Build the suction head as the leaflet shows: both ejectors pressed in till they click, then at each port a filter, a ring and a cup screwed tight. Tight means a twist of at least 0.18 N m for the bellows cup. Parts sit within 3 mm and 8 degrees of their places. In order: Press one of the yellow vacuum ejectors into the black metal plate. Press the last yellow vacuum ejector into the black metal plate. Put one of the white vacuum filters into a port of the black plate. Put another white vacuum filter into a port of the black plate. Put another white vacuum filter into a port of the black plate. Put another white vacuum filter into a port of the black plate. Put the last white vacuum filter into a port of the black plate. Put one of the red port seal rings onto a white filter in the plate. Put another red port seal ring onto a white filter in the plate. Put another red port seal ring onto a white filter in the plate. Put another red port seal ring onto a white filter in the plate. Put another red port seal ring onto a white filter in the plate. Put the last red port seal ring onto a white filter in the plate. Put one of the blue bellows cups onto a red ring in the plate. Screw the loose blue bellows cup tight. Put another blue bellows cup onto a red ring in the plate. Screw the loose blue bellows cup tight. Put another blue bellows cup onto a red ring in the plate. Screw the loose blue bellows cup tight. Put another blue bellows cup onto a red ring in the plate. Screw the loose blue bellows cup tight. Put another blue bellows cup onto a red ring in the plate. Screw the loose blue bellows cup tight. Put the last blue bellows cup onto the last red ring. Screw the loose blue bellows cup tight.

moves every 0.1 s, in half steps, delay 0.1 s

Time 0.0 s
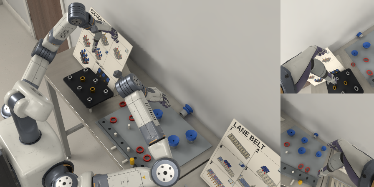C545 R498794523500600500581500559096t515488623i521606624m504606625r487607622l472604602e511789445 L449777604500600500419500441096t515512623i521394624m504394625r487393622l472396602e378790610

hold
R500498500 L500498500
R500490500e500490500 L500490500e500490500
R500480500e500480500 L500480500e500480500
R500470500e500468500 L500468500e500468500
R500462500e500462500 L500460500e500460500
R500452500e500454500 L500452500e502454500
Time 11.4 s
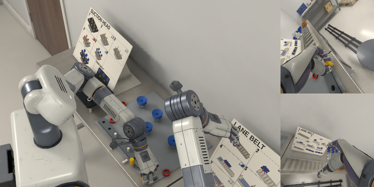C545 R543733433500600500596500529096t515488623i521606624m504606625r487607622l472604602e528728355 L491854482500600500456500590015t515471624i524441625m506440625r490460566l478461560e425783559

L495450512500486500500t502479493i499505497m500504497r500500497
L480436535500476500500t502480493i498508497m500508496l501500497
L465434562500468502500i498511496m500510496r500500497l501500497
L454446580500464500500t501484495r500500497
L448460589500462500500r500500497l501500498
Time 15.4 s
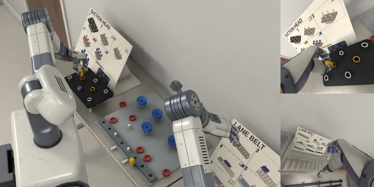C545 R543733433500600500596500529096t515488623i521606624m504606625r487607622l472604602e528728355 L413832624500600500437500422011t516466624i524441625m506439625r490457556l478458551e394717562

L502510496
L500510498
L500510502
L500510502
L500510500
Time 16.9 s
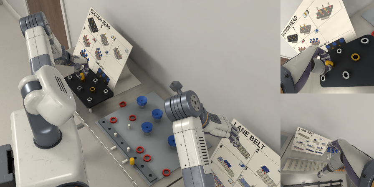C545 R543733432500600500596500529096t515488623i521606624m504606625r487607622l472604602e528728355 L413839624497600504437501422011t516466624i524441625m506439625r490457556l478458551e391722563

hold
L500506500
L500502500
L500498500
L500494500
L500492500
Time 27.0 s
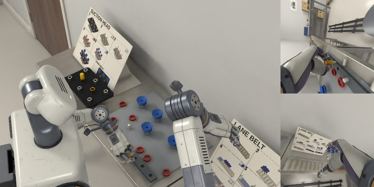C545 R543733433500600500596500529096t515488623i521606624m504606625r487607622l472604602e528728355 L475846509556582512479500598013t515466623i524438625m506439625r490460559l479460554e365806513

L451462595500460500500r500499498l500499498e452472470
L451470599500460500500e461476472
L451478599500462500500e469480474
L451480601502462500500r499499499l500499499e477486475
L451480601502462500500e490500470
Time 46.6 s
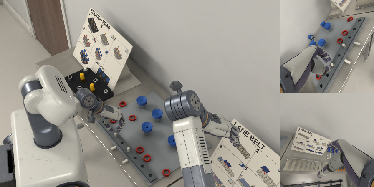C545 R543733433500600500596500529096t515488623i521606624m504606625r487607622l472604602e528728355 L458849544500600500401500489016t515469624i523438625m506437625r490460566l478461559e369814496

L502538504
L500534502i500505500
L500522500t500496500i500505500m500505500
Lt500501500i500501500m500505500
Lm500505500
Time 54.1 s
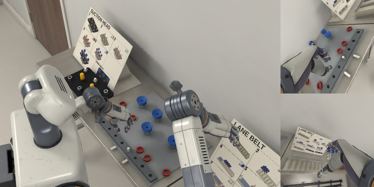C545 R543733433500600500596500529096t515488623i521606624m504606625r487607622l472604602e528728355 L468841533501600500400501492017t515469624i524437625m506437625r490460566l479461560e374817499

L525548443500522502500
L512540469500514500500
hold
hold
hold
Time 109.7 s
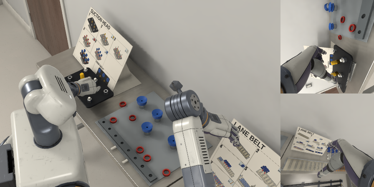C545 R543733433500600500596500529096t515488623i521606624m504606625r487607622l472604602e528728355 L426828586481567572403500475069t515512623i515399625m507456574r491460566l479461559e363811484

Le508506496
Le527520487
Le551536477
Le567542475
Le575542476
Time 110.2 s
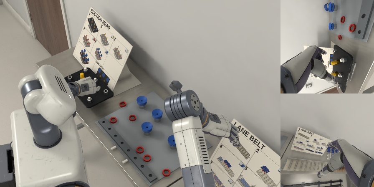C545 R543733433500600500596500529096t515488623i521606624m504606625r487607622l472604602e528728355 L426828586482567572403500475070t515512623i515399625m507456574r491460566l479461559e368815482

Le579538478
Le573532484
hold
hold
hold
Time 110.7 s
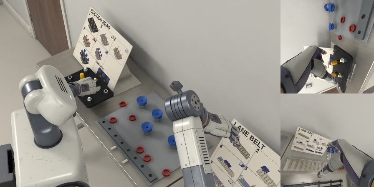C545 R543733433500600500596500529096t515488623i521606624m504606625r487607622l472604602e528728355 L426828586481567572403500475070t515512623i515399625m507456574r491460566l479461559e385824477

L502500496500502500500t500499500i499500500
L509506480500510500500t500488501i500511500e473488487
L518514461500522500500t500485501e439470477
L525518445500530500500t500485498i500509498e407450479
L529520438500534500500t500488492i500509487e391436488
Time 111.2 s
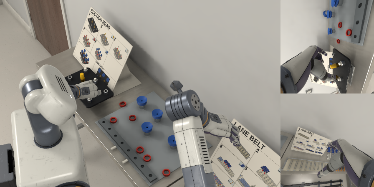C545 R543733433500600500596500529096t515488623i521606624m504606625r487607622l472604602e528728355 L429830580491567574401500488050t515498624i515410625m507456574r491460566l479461559e374818474

L529522436500536500500t501487483i501511482e398432497
L529524436500538498500t501490485i501510485
L531524436500538498500t501489490i501510493
L533522436500536498500t500489496i501511498
L533522436500536500500t501489499i502512500
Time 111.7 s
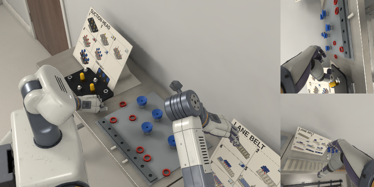C545 R543733433500600500596500529096t515488623i521606624m504606625r487607622l472604602e528728355 L437836565512567573401500517026t516482607i516426608m507456574r491460566l479461559e357806473

L531522436498538500500t501491500i501505500e461460520
L531522438498538500500t501496500i500500499
L531524440500536498500t500504499i500502499m500500499r500500498l500500499
L531526440500536500500t500502499i500502500m499500500r499500500l501500500
L529528440500536500500t500499500
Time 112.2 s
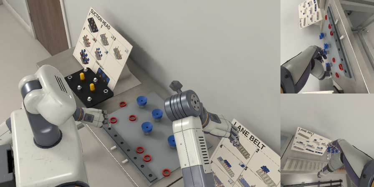C545 R543733433500600500596500529096t515488623i521606624m504606625r487607622l472604602e528728355 L446841548535567566412500547014t517474606i517434607m507456574r491460566l478461559e348796478

L529528442500536500500r500500501l500500501e492490536
L529532442498536500500t500499500e502502532
L529538446498538500500t500499499i500503499m500500499r500500498l500500499e511516523
L528542451500536500500t500498500i500501500m500500501r500499500l501500500
L522544461500530498500t500498499i500502499m500500499r500500499l501500499
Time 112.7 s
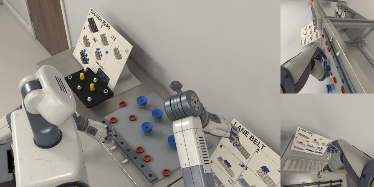C545 R543733433500600500596500529096t515488623i521606624m504606625r487607622l472604602e528728355 L455851532555567550433500575011t517472606i518436607m506457573r490460565l479461559e347796486

L515542473500522500500t500500501i500499500m500500501r500500501l500500501
L505528488498514500500t500499500
hold
hold
hold
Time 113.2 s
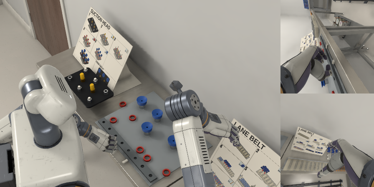C545 R543733433500600500596500529096t515488623i521606624m504606625r487607622l472604602e528728355 L457857528561567543442500581009t517470606i518435607m506457574r490460566l478461560e349798490

L502508500
L504516502
L502520502
L500518500
L500518500
L500518500t500495500i500504500
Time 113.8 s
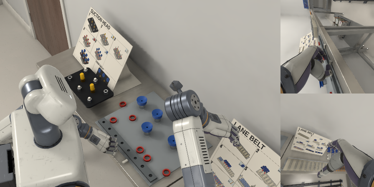C545 R543733433500600500596500529096t515488623i521606624m504606625r487607622l472604602e528728355 L457861528561567543442500581009t517470606i518435607m506457574r490460566l478461560e351799490

L500518500
L500516500i500505500
L500510500i500505500
L500504500
Li501505500
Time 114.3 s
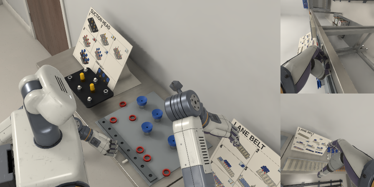C545 R543733432500600500596500529096t515488623i521606624m504606625r487607622l472604602e528728355 L458864528561567543442500581002t517465606i518440608m506457574r490460566l478461560e352801489

Lt501498500i501505500
Lt500502500i500503500
Lt500500499i500502499m500500499r500500499l500500499
Lt501498498i501503498m500500497r500500497l501500497
hold
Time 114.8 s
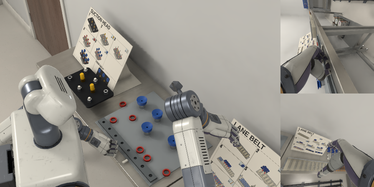C545 R543733432500600500596500529096t515488623i521606624m504606625r487607622l472604602e528728355 L458864528561567543442501581002t517466606i518442608m506457574r490460566l478461560e352801489

Lt501496499m500500497r500500497
Li500503499m500500497r500500497l501499497
Lt500497499m500500497
L498500500m500500497r500500497
L498480502498496500500m500500497r500500497l500500498
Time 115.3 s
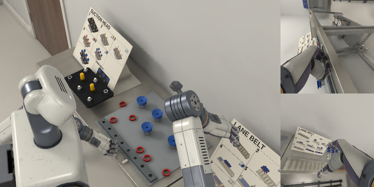C545 R543733432500600500596500529096t515488623i521606624m504606625r487607622l472604602e528728355 L458864528561567543442500581001t517465606i518442607m506457569r490460561l479460555e352801489

L498456504494492500500
L494438508486486497500t500498499i500502499m500499498r500499499l500499499
L491436516476478495500m500499500r499498500l500499500
L483440529472474493500
L480448541472474493500m500500502r500499501l500500501
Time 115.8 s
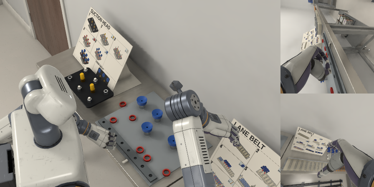C545 R543733433500600500596500529096t515488623i521606624m504606625r487607622l472604602e528728355 L456853530557570542434509575001t517465606i518442607m506456566r490459559l479459553e348797489

L474458549472472493500r500500501
L471466554472472493500t501498499e503504484
L467474556472472493500i501503499m500500499r500500499e513518473
L467478558470472494500
L467482558470472494500i500502500
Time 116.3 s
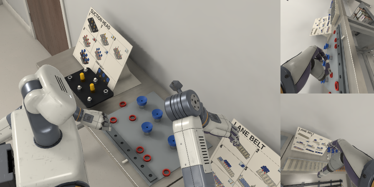C545 R543733433500600500596500529096t515488623i521606624m504606625r487607622l472604602e528728355 L448842544552578535419532549001t518465606i519442607m506456567r490459560l478459554e348796486

L465486562472472493500m500500501r500500501
L465490562472474495500
L465492562472474495500t500498500
L465492560472472493500e510512509
L465494560472472493500e514518505
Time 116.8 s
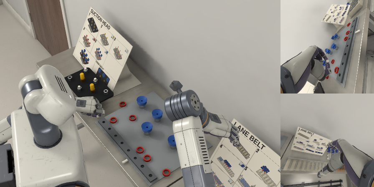C545 R543733433500600500596500529096t515488623i521606624m504606625r487607622l472604602e528728355 L440839557549583526413544521001t518465606i518442608m506456567r490459560l478459554e348796490

L465494560472472495500
L465494562472472495500t500498499i501503499m500500501
L465494562472472495500
L465494562472472493500
L463494562472472493500
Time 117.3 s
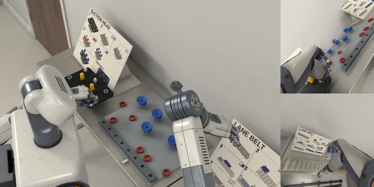C545 R543733433500600500596500529096t515488623i521606624m504606625r487607622l472604602e528728355 L430838574548587515415550483001t518465606i519442608m506456568r490459560l478459554e349797496

L463494560472472495500e494482534
L465494560472472495500e492478536
L465494560472474495500e494480536
L463496562472472493500e502488534
L463494564472472495500e510498532
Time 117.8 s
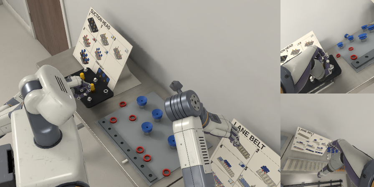C545 R543733433500600500596500529096t515488623i521606624m504606625r487607622l472604602e528728355 L421836589550586504425545451001t518465606i519443608m506456568r490459560l478459554e348792505

L463494562472472495500
L463496562472472495500
L463496560472472493500
L463498560472472493500
L463500560472474495500
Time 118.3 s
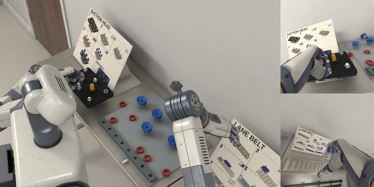C545 R543733433500600500596500529096t515488623i521606624m504606625r487607622l472604602e528728355 L411835605555583495443533424001t518465606i519443608m506456568r490459560l478459554e350790514

L463500562472472495500
L463504562472472495500e516488543
L463508560470472496500e522492545
L465514558472472495500t500497499i500503498e525490549
L467520554474474495500e525484549
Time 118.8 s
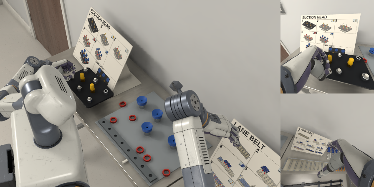C545 R543733433500600500596500529096t515488623i521606624m504606625r487607622l472604602e528728355 L403835619561578488463515408001t518465606i519443608m506456568r490459560l478459554e354787524

L476530539480480497500
L485534525486486499500m500500499r500500499
L493524510492492498500t501496498m500500498
Lt501498499m500500499
hold
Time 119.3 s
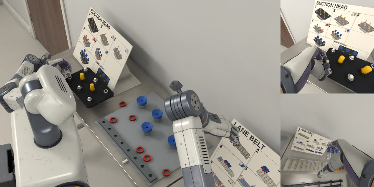C545 R543733433500600500596500529096t515488623i521606624m504606625r487607622l472604602e528728355 L398842628566574485478499402001t517465606i518443608m506456567r490459560l478459554e360786533

Lm500500501
Li500502499r500500501
L500502500502500502500
L498502502506500504500
L496504500506500504500
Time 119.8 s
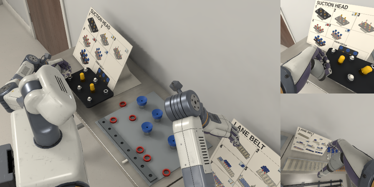C545 R543733433500600500596500529096t515488623i521606624m504606625r487607622l472604602e528728355 L398842628565575486478500402001t518465606i518443608m506456567r490459560l478459554e359786533

L498508500
L500510500
L502510502
L500510502
L500512500
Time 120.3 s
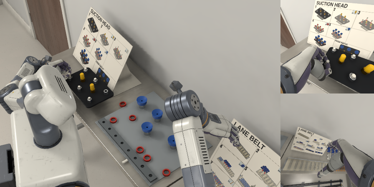C545 R543733433500600500596500529096t515488623i521606624m504606625r487607622l472604602e528728355 L397844628564576488478502402001t518465606i518443608m506456567r490459560l478459554e360787532

L500510498
L500510498
L500510500
L500512500
L500500500
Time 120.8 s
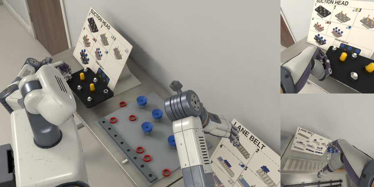C545 R543733433500600500596500529096t515488623i521606624m504606625r487607622l472604602e528728355 L397846628564576488478502402001t518465606i518442608m506456567r490459560l479459554e361788533

hold
hold
hold
hold
hold
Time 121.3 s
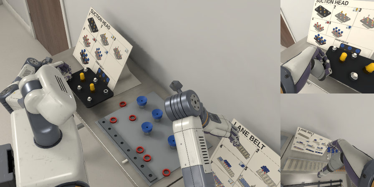C545 R543733433500600500596500529096t515488623i521606624m504606625r487607622l472604602e528728355 L397846628564576487478502402001t518465606i518442608m506456568r490459560l478459554e361788533

Lt499498499
Lt499499500i500501500
Lt500501500i500499500
Lt501503500i500497500
Lt500505500i499495500
